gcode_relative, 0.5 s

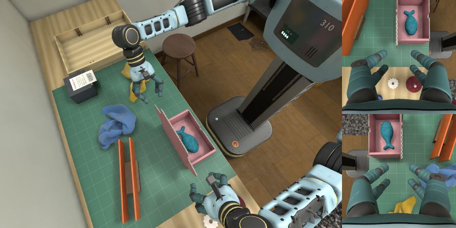R 610 -151 169, -1 50 -87, 100 0 -1, 41, tips 19 -28 131, 19 29 131, -19 29 131, -19 -29 131. L 611 220 170, -1 -50 -87, -100 0 1, 48, tips 19 32 131, 19 -32 131, -19 -32 131, -19 33 131. Base. Camera 690 191 731, -17 -38 -91, -87 49 -4

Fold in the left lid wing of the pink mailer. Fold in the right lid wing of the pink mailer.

T1 G91 G1 X4.6 Y49.3 Z-7.3 A0.0 B0.0 C0.2 S25.2
T1 M100 (thumb) 0.0 6.6 0.0
T1 M100 (index) 0.0 -7.3 0.1
T1 M100 (middle) 0.0 -7.3 0.1
T1 M100 (ring) 0.0 7.4 0.1
T2 G91 G1 X2.7 Y-48.3 Z-8.1 A0.0 B0.0 C0.2 S29.3
T2 M100 (thumb) 0.0 -9.3 0.1
T2 M100 (index) 0.0 8.2 0.1
T2 M100 (middle) 0.0 7.2 0.1
T2 M100 (ring) 0.0 -7.3 0.1
